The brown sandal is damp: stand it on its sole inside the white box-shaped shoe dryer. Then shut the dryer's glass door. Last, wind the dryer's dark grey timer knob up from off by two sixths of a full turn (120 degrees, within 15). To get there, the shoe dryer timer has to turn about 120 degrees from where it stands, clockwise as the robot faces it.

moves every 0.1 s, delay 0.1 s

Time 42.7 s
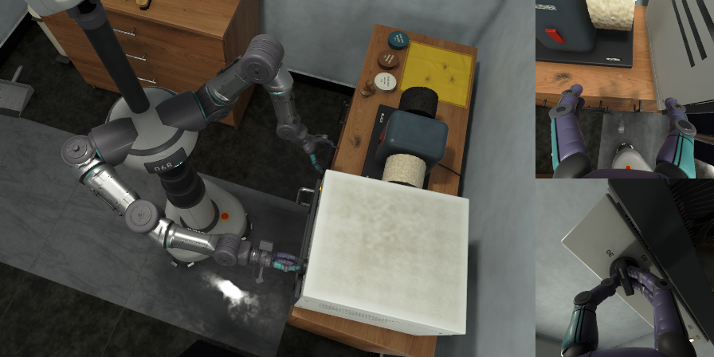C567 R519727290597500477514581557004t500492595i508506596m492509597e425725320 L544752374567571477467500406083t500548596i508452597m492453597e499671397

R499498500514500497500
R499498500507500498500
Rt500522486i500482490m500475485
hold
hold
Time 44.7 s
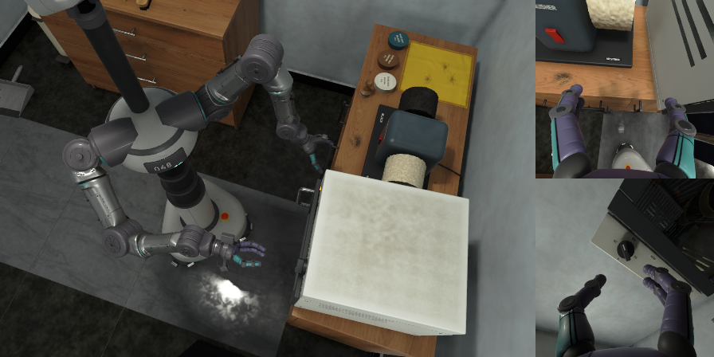C567 R494726295597500476517568571042t500473596i508526597m492526597e404748313 L544752374567571477467500406083t500548596i508452597m492453597e499671397

R494500503t500488500i500512500m500512500
Rt500488500i500512500m500512500
Rt500488500i500512500m500512500
Rt500491500i500511499m500511499
Rt500494500
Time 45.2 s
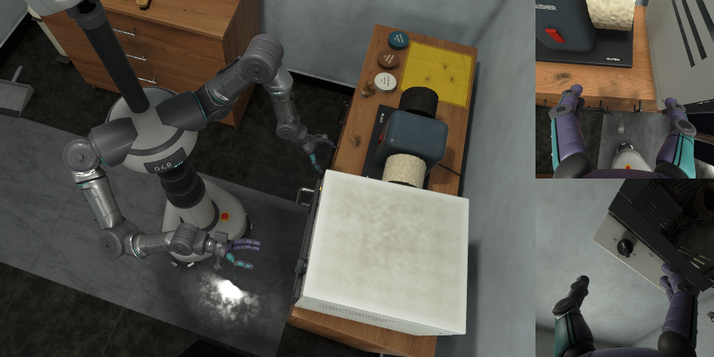C567 R492726296597500477517568571079t500454596i508545597m492544597e400750313 L544752374567571477467500406083t500548596i508452597m492453597e499671397

Rm500503500
Ri500501500
hold
hold
hold
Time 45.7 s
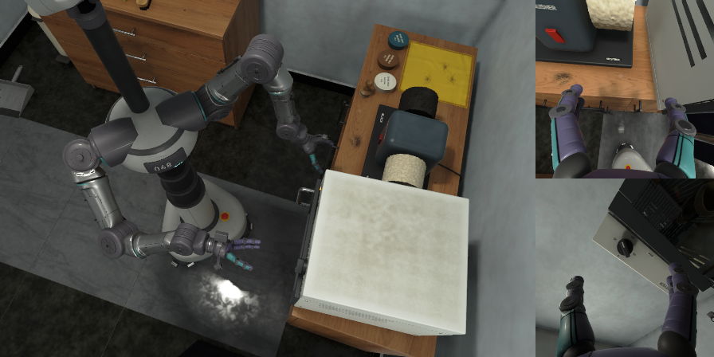C567 R492726296597500477517568571083t500450596i508550597m492549597e400750313 L544752374567571477467500406083t500548596i508452597m492453597e499671397

hold
hold
hold
hold
hold
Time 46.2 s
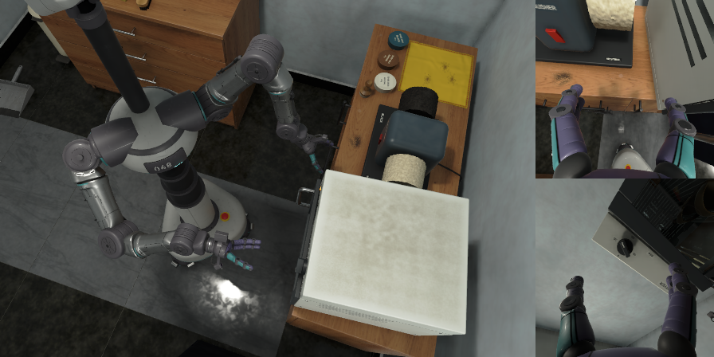C567 R492726296597500477517568571083t500450596i508549597m492549597e400750313 L544752374567571477467500406083t500548596i508452597m492453597e499671397

hold
hold
hold
hold
hold
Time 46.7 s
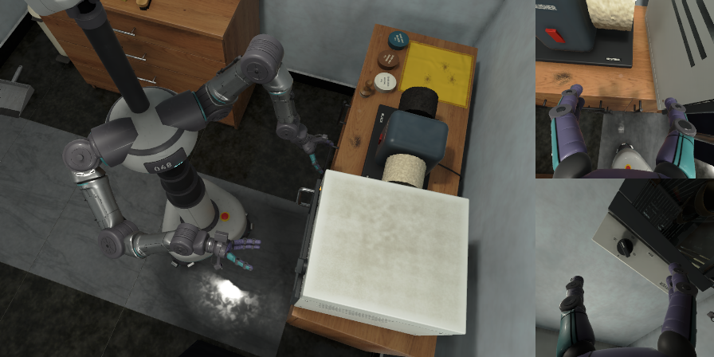C567 R492726296597500477517568571083t500450596i508549597m492549597e400750313 L544752374567571477467500406083t500548596i508452597m492453597e499671397

done
